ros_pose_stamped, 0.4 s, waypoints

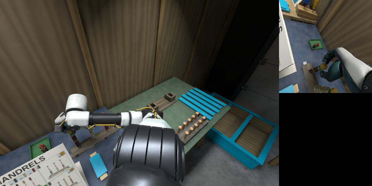R 424 -375 1007, -1 -1 -100, 100 -2 -1, 29, tips 15 25 124, 24 68 125, 6 69 125, -10 39 64, -21 39 59. Base. Head -79 40. Camera 7 -90 1559, 15 -75 -64, -98 -20 0
pose: {position: {x: 0.4242, y: -0.3753, z: 1.0066}, orientation: {x: 0.715, y: 0.699, z: -0.005, w: 0.001}}
gripper: {position: 0.0286}
thumb: {thumb_x: 0.0149, thumb_y: 0.0251, thumb_z: 0.1241}
index: {index_x: 0.0243, index_y: 0.0685, index_z: 0.1252}
middle: {middle_x: 0.0065, middle_y: 0.0689, middle_z: 0.1252}
ring: {ring_x: -0.0098, ring_y: 0.0394, ring_z: 0.0642}
little: {little_x: -0.0212, little_y: 0.0394, little_z: 0.0589}
base: {forward: 0.0000, left: 0.0000, turn_left: 0.000}
head: {pan: -1.370, tilt: 0.694}

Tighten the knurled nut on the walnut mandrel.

pose: {position: {x: 0.4250, y: -0.3755, z: 1.0072}, orientation: {x: 0.435, y: 0.900, z: -0.002, w: 0.000}}
gripper: {position: 0.0283}
thumb: {thumb_x: 0.0149, thumb_y: 0.0247, thumb_z: 0.1241}
index: {index_x: 0.0244, index_y: 0.0691, index_z: 0.1253}
middle: {middle_x: 0.0063, middle_y: 0.0702, middle_z: 0.1249}
ring: {ring_x: -0.0098, ring_y: 0.0403, ring_z: 0.0657}
little: {little_x: -0.0210, little_y: 0.0394, little_z: 0.0595}
base: {forward: -0.0001, left: 0.0000, turn_left: -0.001}
head: {pan: -1.368, tilt: 0.694}
